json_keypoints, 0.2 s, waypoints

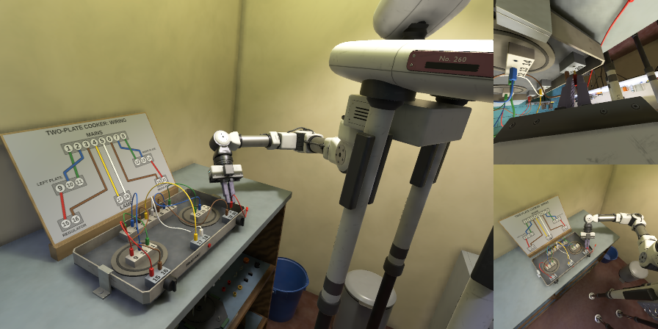R 494 266 88, -69 14 -71, -18 -98 -2, 7. Base. Camera -227 710 539, 77 -53 -35, -54 -84 9
{"arm": {"points": [576.4, 249.2, 173.1, 496.3, 279.4, 87.9, 491.4, 252.6, 87.3]}, "base": [0.0, 0.0, 0.000]}

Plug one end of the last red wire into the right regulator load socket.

{"arm": {"points": [576.4, 249.2, 171.0, 495.7, 276.0, 85.8, 492.0, 256.0, 85.4]}, "base": [0.0, 0.1, 0.000]}
